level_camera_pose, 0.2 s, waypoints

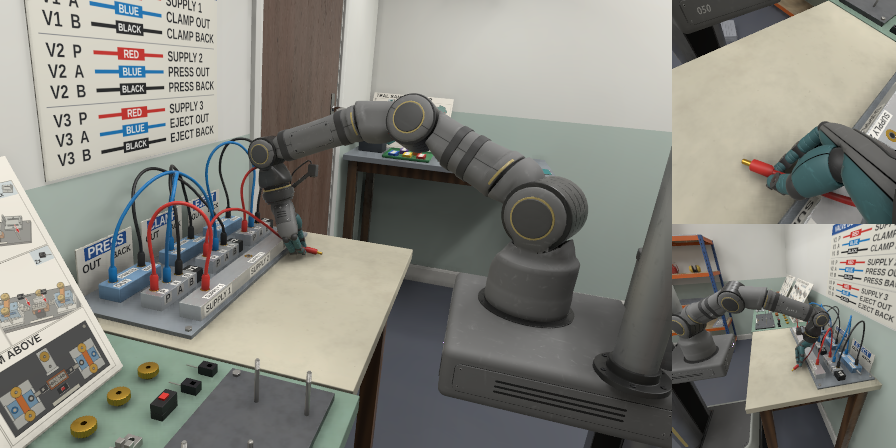R -45 383 989, 37 80 47, -1 51 -86, 0, tips 13 33 105, 13 48 105, 5 36 62. Base. Camera 402, 2 31 95, 100 -7 0
R489596497537580547499551414000t500500500i500500500m500500500 B500500500

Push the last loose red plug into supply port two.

R487585495531583545493550414000t501510497i502490497m500500496 B501500500
